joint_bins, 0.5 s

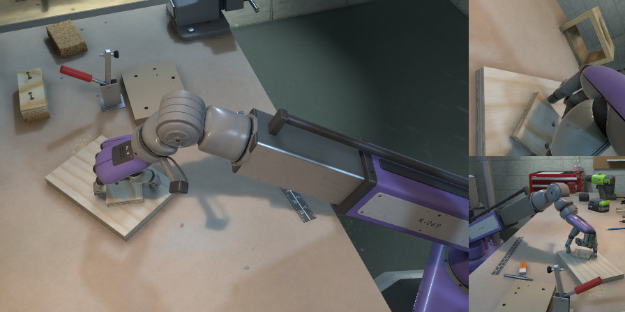R joints -27 116 171 -9 -77 -16, 689 292 32, 18 -25 -95, 81 58 0, 51, tips 14 -1 122, 15 94 121, 6 36 87, -8 31 79, -18 32 71. Torso joints 301. Camera 248 736 761, 30 -61 -74, -89 -45 0

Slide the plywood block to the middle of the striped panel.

128 128 128 128 128 128 66 128 136 128 128 123 129 128 128 128 128 128 128 128 128 128 128
